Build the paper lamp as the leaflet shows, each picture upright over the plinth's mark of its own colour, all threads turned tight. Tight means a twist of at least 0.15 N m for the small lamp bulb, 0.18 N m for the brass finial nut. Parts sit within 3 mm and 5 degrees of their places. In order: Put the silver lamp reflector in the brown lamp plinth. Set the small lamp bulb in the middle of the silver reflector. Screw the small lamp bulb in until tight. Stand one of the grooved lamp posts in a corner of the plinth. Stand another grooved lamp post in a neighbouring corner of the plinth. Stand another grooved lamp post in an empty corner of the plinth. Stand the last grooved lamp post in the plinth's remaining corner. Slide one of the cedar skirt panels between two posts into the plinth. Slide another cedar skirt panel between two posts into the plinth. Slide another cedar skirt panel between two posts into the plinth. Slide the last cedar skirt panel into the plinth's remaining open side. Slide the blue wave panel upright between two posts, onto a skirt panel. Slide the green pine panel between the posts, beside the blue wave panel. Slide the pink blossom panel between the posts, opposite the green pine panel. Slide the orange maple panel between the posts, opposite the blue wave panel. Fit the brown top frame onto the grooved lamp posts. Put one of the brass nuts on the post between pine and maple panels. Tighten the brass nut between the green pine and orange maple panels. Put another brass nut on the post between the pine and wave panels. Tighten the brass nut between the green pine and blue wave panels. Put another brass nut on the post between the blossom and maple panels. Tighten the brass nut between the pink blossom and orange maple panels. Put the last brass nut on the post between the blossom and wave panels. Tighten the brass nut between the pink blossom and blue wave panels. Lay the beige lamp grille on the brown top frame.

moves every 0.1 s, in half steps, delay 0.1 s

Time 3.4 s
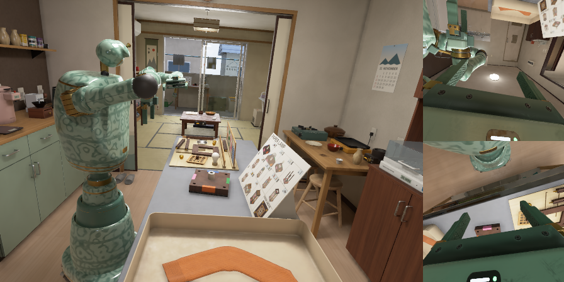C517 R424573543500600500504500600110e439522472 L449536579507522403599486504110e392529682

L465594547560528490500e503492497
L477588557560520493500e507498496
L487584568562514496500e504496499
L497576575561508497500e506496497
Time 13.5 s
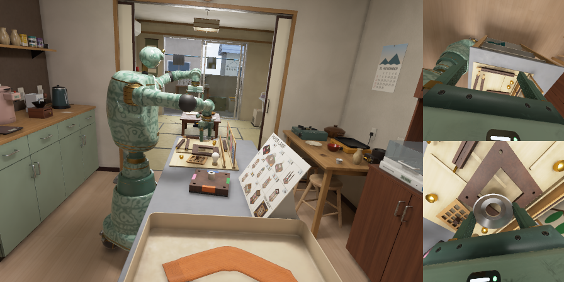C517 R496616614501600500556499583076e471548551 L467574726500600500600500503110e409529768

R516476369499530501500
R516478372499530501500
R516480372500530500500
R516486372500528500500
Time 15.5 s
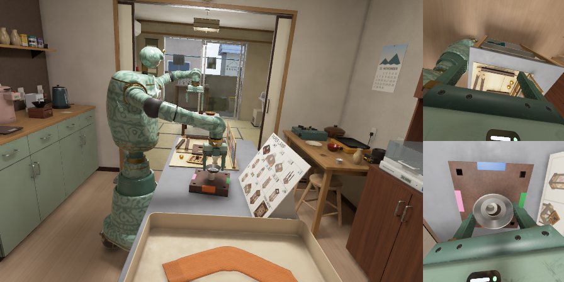C517 R509620511500600500599500516076e439548508 L467573726500600500600500503110e409529768

hold
R500498503
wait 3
R497500500
R496502498
R493504496
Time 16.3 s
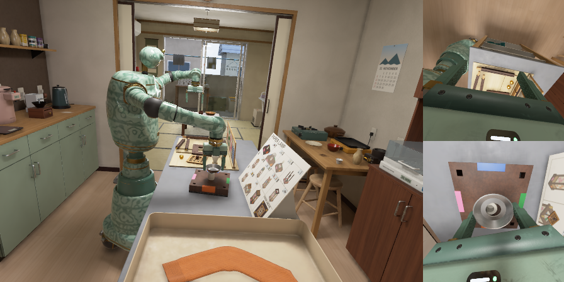C517 R509620512500600500599500516076e439548508 L467573726500600500600500503110e409529768

R492504497
R492506497
R494508497
R496510498
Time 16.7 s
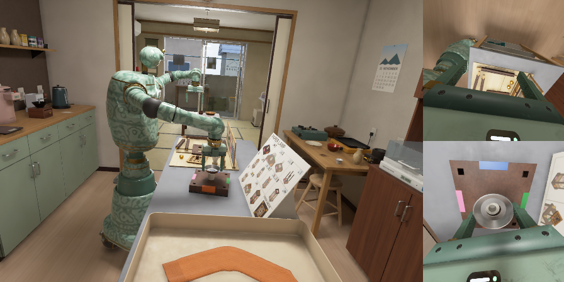C517 R508621511500600500599500516076e438548507 L467573726500600500600500503110e409529768

R497510500
R499510501
R500508500
R500504500
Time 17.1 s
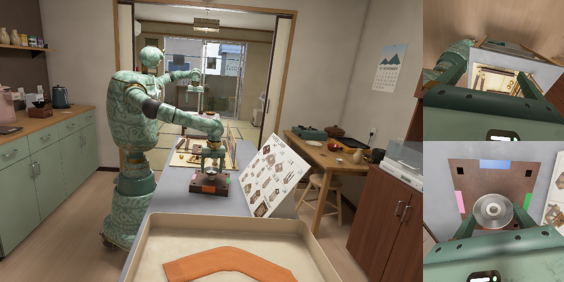C517 R507623511500600500599500516076e438549507 L467573726500600500600500503110e409529768

hold
hold
R500506500
R500514500
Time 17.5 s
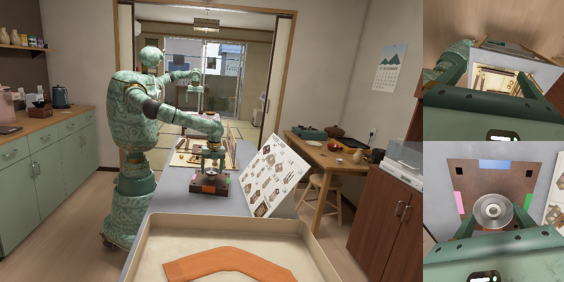C517 R507624511500600500599500516076e438550507 L467573726500600500600500503110e409529768

R500522500
R500528500
R499524501
R499518501
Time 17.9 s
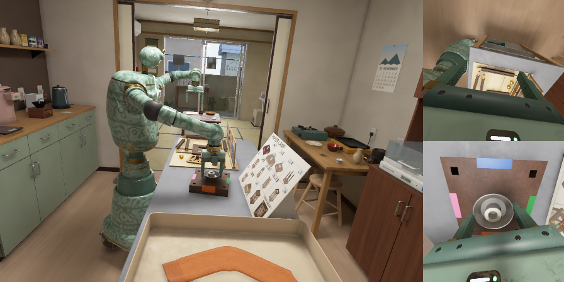C517 R507629511500600500599500516076e439551508 L467573726500600500600500503110e409529768

hold
hold
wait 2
R499502499500500500518
hold
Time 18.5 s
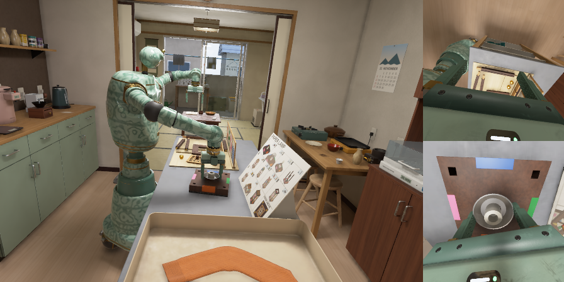C517 R507630511500600500599500516076e439552508 L467574726500600500600500503110e409529768

R500500500
hold
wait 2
R499492501
R498478504500498500500
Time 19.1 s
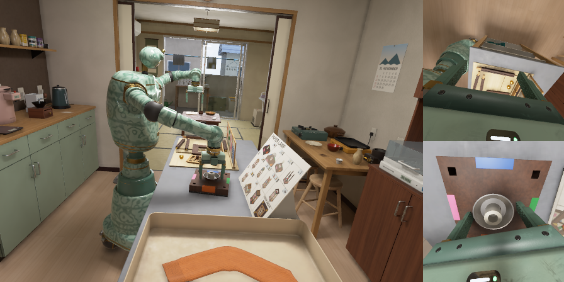C517 R507631511500600499599500516094e439553508 L467573726500600500600500503110e409529768

R500464511500496500466
R502456534501490499500
R505456561501480501500
R517460594501472499500
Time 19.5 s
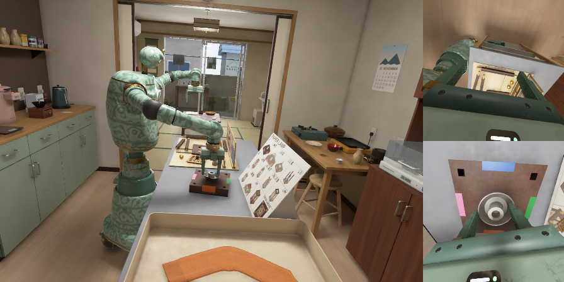C517 R506625513499600500598501519062e438550507 L467573725500600500600500503110e409529768

R514470611500466500500
R510476618500464500500
R508478616501462501500
R511482619503462500500
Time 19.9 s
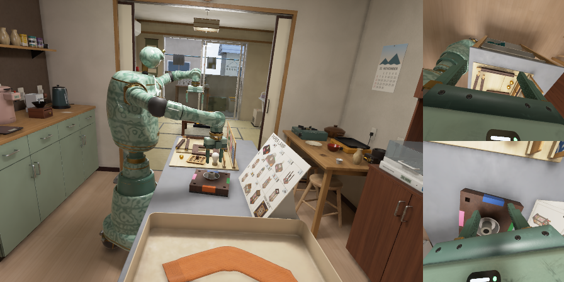C517 R510618535500600500591500541060e444547511 L467574726500600500600500503110e409529768

R511484619503464500500
R508490613500466500500
R506496602500468500500
R506500577500476500500
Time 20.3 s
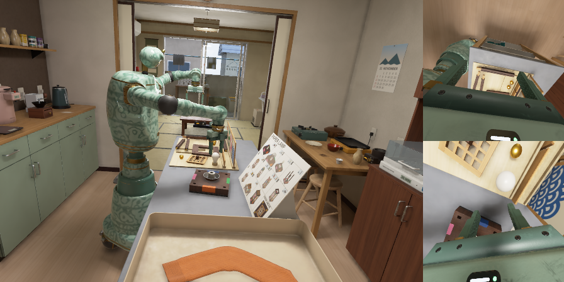C517 R512615559500600500577500563060e453546520 L467574726500600500600500503110e409529768

R504502551503484500500
R502502526
R498500507501498499500
hold
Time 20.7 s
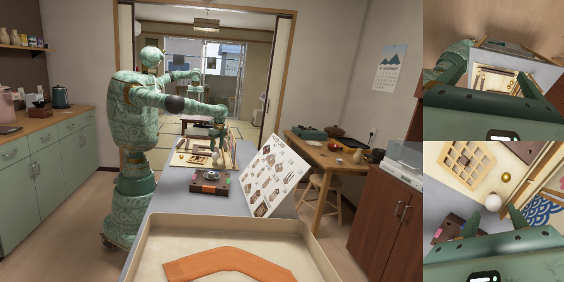C517 R513615571499600501569500573060e459546527 L467574726500600500600500503110e409529768

R499498499500500500500
R500502500
R500514500
R499530499499500499500
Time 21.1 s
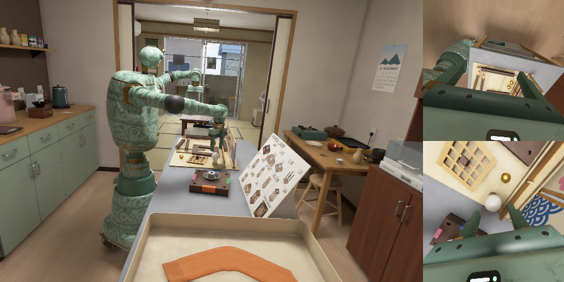C517 R513615571500600501569500573060e459546526 L467573726500600500600500503110e409529768

R499546499
R497554500
R497544500
R499530499
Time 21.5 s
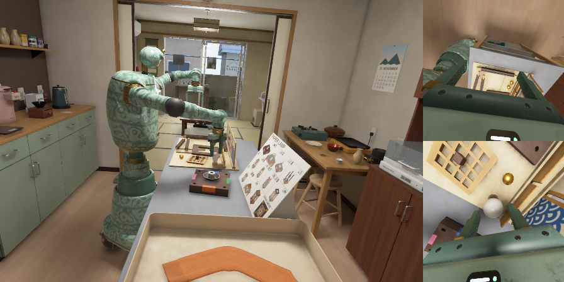C517 R513624571500600500569500573060e459551527 L467574726500600500600500503110e409529768

hold
R500504500
hold
hold
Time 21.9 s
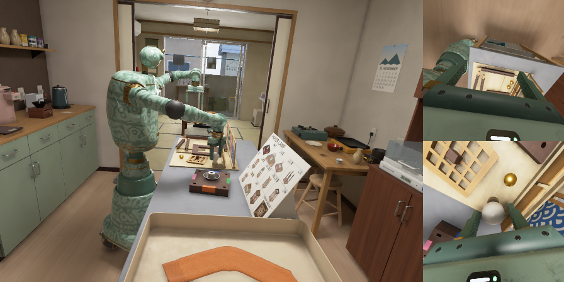C517 R513628571500600500569500573060e459553528 L467573726500600500600500503110e409529768

R497498500500500500478
hold
hold
hold
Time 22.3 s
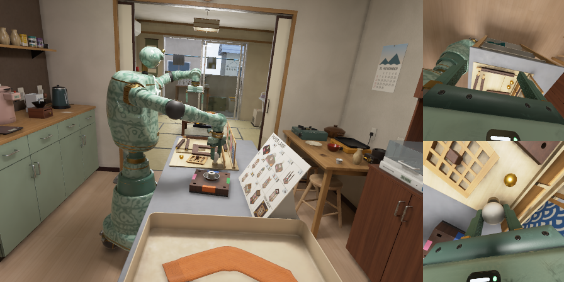C517 R513628571500600500569500573043e459553528 L467574726500600500600500503110e409529768

hold
R500498500500500500493
hold
R500500500499500499504
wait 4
R500496500501500501500
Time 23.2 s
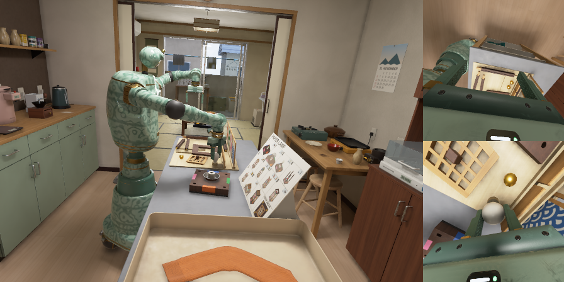C517 R513628571501600499569500573043e459553528 L467573726500600500600500503110e409529768

R500490500
R500478497
R499468490
R497462470500502500500
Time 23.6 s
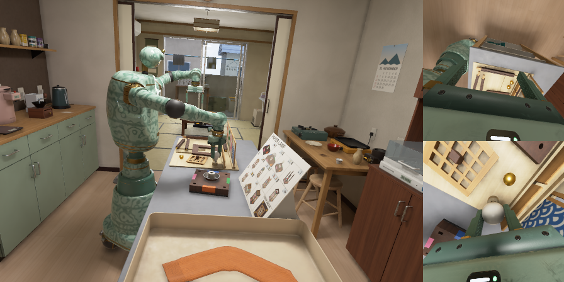C517 R513625571500600500568500573043e459552528 L467574726500600500600500503110e409529768

R494460445500504500500
R491464415500506500500
R490468394500510500500
R488472382500510503500
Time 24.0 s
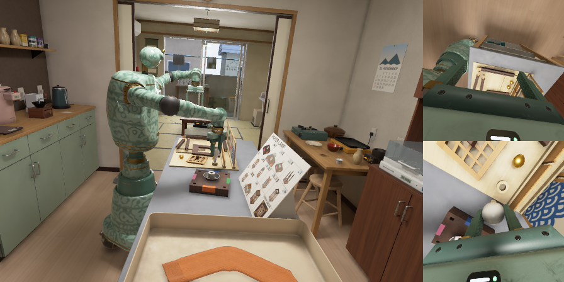C517 R512618557500600500571500570043e454547521 L467574726500600500600500503110e409529768

R489472381499510501500
R489474378500510500500
R489478381500510500500
R489484387499510501500
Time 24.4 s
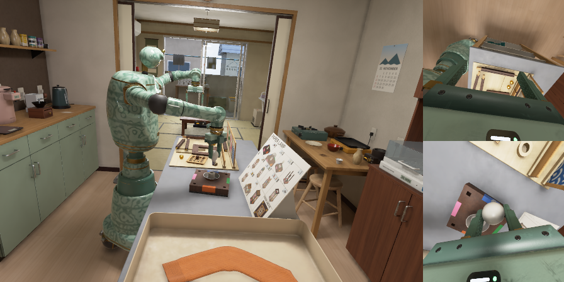C517 R509612532500600501576499565043e443544511 L467574726500600500600500503110e409529768

R491488395499508501500
R494494418499506499500
R494498445499504499500
R495498474
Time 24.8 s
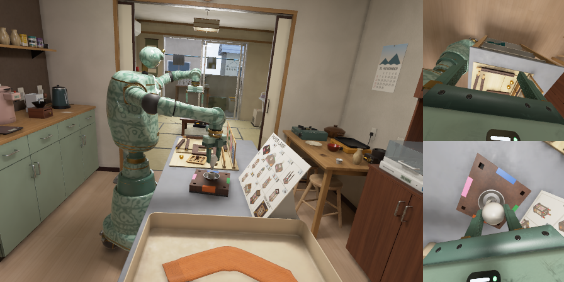C517 R508610513500600501579499561043e437544506 L467573726500600500600500503110e409529768

R497498491
hold
hold
R500502500500492500500
R501504501500484500500
